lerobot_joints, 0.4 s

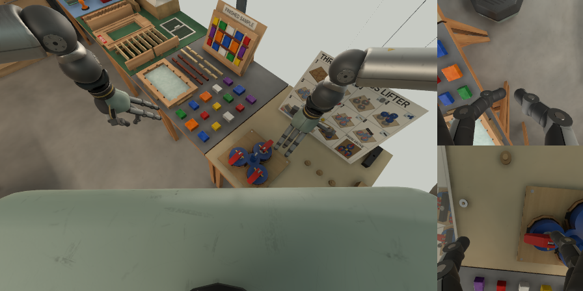R joints 104 57 -124 120 -68 -7 9, 437 -304 143, 4 -3 -100, -77 63 -5, 116, tips 0 -68 146, 23 103 129, 0 65 147, -23 103 129. L joints 114 59 -120 120 -76 6 76, 446 311 222, 0 0 -100, -30 95 0, 10, tips 0 15 145, 23 -102 129, 0 -13 146, -23 -102 129. Torso joints 875. Base. Camera 116 -1 720, 42 0 -91, -1 -100 0
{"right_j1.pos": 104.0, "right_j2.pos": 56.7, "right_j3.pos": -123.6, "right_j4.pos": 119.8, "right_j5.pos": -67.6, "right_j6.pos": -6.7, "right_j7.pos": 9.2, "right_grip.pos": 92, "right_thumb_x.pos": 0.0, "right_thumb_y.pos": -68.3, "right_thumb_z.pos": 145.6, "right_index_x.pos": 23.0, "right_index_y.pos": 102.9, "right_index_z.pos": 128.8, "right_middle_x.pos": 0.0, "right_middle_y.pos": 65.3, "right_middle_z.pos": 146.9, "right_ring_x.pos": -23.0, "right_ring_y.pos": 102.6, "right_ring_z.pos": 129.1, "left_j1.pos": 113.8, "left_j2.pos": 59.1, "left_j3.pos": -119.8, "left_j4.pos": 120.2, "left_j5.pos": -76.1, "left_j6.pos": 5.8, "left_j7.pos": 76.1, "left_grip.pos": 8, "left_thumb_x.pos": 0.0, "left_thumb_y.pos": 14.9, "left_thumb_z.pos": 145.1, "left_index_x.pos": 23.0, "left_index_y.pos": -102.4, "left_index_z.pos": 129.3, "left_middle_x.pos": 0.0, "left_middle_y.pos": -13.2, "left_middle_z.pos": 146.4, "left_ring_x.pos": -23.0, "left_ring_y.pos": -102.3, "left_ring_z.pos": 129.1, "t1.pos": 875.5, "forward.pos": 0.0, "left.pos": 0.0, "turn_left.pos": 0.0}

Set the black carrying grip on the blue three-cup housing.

{"right_j1.pos": 104.0, "right_j2.pos": 56.7, "right_j3.pos": -123.6, "right_j4.pos": 119.8, "right_j5.pos": -67.6, "right_j6.pos": -6.7, "right_j7.pos": 9.3, "right_grip.pos": 71, "right_thumb_x.pos": 0.0, "right_thumb_y.pos": -56.5, "right_thumb_z.pos": 144.7, "right_index_x.pos": 23.0, "right_index_y.pos": 102.1, "right_index_z.pos": 129.2, "right_middle_x.pos": 0.0, "right_middle_y.pos": 48.3, "right_middle_z.pos": 146.9, "right_ring_x.pos": -23.0, "right_ring_y.pos": 103.2, "right_ring_z.pos": 128.7, "left_j1.pos": 113.9, "left_j2.pos": 59.1, "left_j3.pos": -119.8, "left_j4.pos": 120.2, "left_j5.pos": -76.1, "left_j6.pos": 5.8, "left_j7.pos": 76.1, "left_grip.pos": 8, "left_thumb_x.pos": 0.0, "left_thumb_y.pos": 15.1, "left_thumb_z.pos": 144.3, "left_index_x.pos": 23.0, "left_index_y.pos": -102.9, "left_index_z.pos": 129.5, "left_middle_x.pos": 0.0, "left_middle_y.pos": -13.2, "left_middle_z.pos": 146.4, "left_ring_x.pos": -23.0, "left_ring_y.pos": -102.4, "left_ring_z.pos": 128.9, "t1.pos": 875.5, "forward.pos": 0.0, "left.pos": 0.0, "turn_left.pos": 0.0}
